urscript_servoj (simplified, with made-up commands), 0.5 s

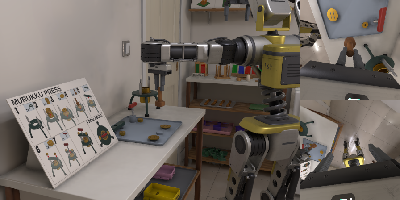R joints 152 5 -125 62 -26 103 -135, 401 -43 504, 0 0 -100, 0 -100 0, 110. L joints 103 88 -102 116 -89 91 -28, 345 397 171, 0 0 -100, 83 55 0, 21. Torso joints 466. Base. Camera -1138 888 486, 93 -28 -23, -29 -96 0
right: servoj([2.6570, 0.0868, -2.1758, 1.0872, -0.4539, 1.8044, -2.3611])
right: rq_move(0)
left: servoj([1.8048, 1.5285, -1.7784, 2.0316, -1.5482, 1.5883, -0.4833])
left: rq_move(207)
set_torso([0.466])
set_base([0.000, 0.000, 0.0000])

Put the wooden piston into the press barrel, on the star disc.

right: servoj([2.6570, 0.0866, -2.1758, 1.0843, -0.4537, 1.8059, -2.3615])
left: servoj([1.9926, 1.2212, -1.8061, 1.6080, -1.4211, 1.7192, -0.5476])
left: rq_move(255)
set_base([0.000, 0.000, -0.0002])
